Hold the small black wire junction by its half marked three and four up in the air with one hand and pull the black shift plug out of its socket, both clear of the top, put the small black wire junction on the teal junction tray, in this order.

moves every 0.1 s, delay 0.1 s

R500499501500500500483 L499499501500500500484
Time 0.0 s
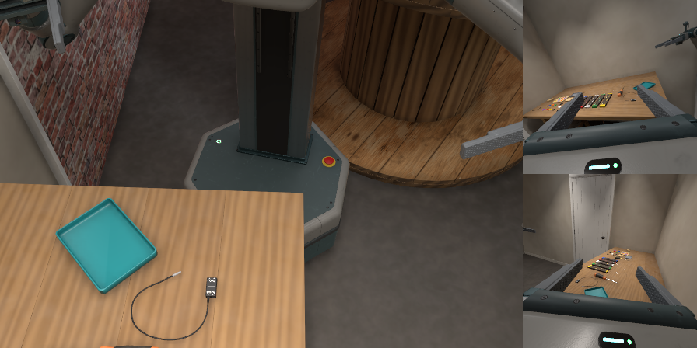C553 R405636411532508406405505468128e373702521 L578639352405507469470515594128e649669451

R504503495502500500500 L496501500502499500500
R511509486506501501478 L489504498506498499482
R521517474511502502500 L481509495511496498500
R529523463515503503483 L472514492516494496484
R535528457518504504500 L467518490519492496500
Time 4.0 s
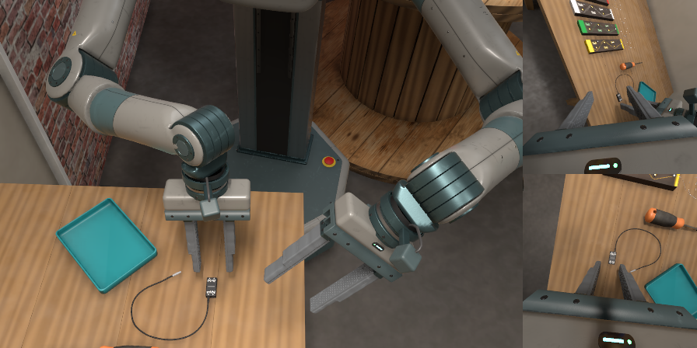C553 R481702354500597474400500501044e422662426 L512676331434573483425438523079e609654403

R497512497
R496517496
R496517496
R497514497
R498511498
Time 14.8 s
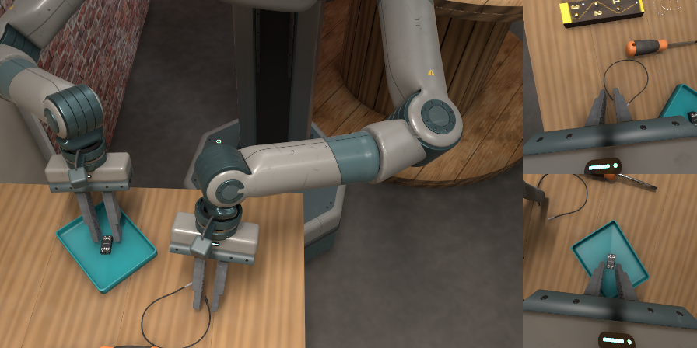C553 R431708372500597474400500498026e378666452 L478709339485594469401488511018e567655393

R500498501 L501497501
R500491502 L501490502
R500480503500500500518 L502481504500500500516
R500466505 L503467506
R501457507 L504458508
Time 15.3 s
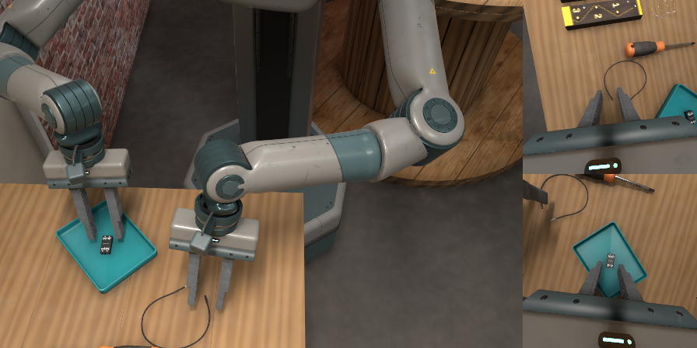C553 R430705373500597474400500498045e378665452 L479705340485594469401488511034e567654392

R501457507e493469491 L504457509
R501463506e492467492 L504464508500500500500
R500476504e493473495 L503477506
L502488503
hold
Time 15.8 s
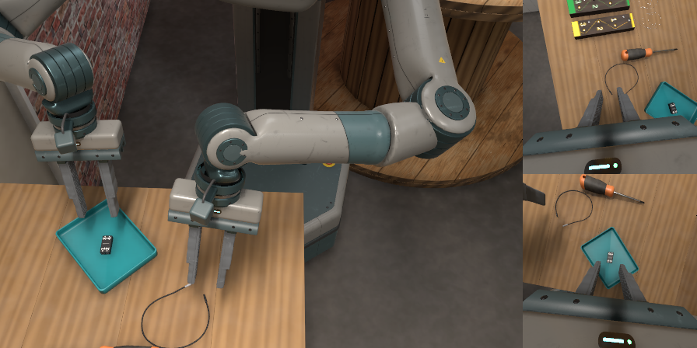C553 R431690375500597474400500498044e375654449 L480691343485594468401488511034e569647391

hold
hold
hold
hold
hold
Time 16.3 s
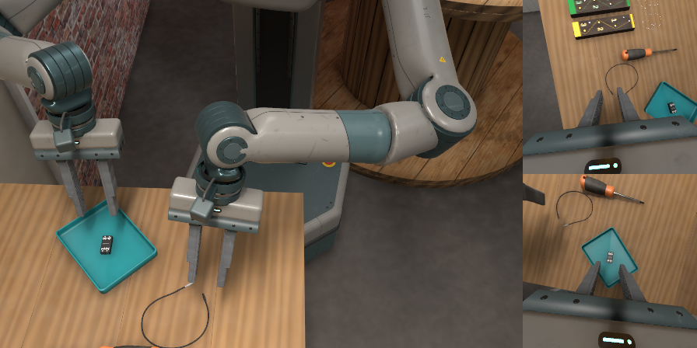C553 R430690375501597474400500498044e374653449 L480691342485594469401488511034e569646390

hold
hold
hold
hold
hold
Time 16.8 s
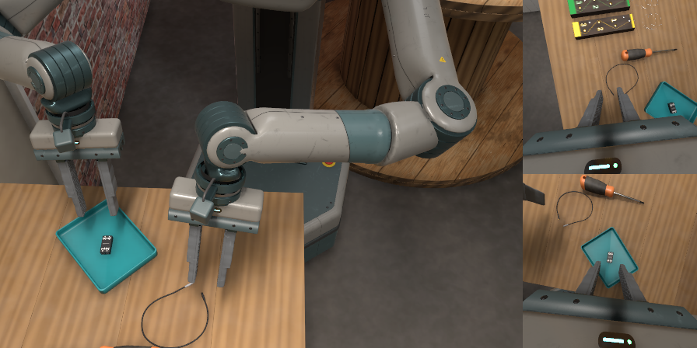C553 R430690375501597474400500498044e374653449 L480691342485594469401488511034e569646390

hold
hold
hold
hold
hold
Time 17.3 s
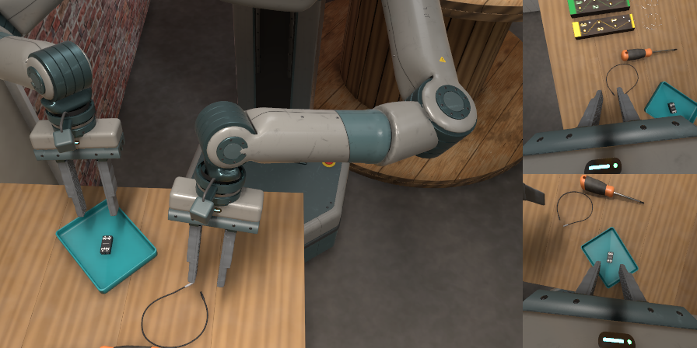C553 R430690375501597474400500498044e374653449 L480691342485594469401488511034e569646390

hold
hold
hold
hold
hold
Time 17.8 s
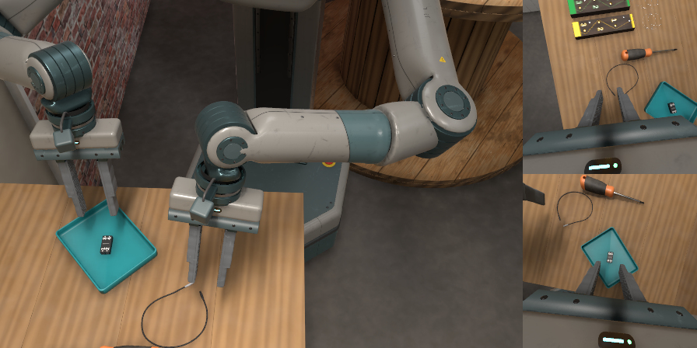C553 R430690375501597474400500498044e374653449 L480691342485594469401488511034e569646390

done
